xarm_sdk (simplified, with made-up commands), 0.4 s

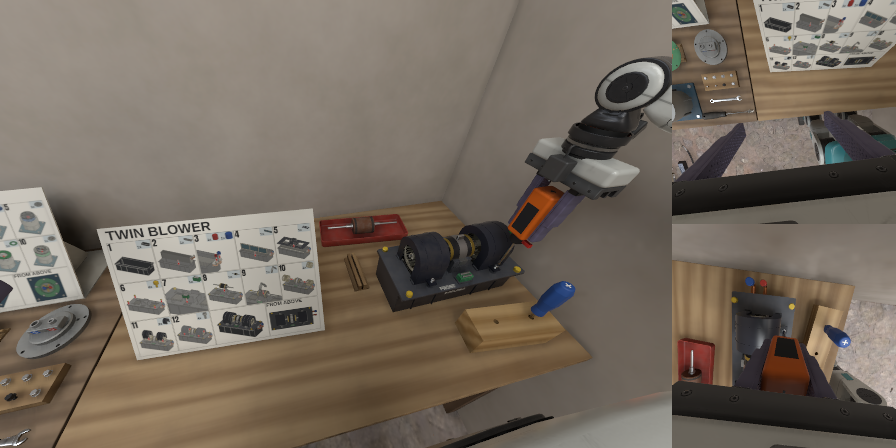R 386 -495 244, 0 1 -100, -100 5 0, 42. L 329 322 387, 0 0 -100, 0 -100 0, 128. Base. Camera 149 -19 563, 72 -19 -67, -25 -97 0
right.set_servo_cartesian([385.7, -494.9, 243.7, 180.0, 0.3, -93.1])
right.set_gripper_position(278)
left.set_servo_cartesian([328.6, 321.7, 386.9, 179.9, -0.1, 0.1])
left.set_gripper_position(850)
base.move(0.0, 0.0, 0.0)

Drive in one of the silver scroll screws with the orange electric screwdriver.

right.set_servo_cartesian([385.2, -496.1, 231.5, 180.2, 0.9, -93.2])
right.set_gripper_position(211)
left.set_servo_cartesian([330.0, 320.4, 387.4, 180.0, 0.0, 0.1])
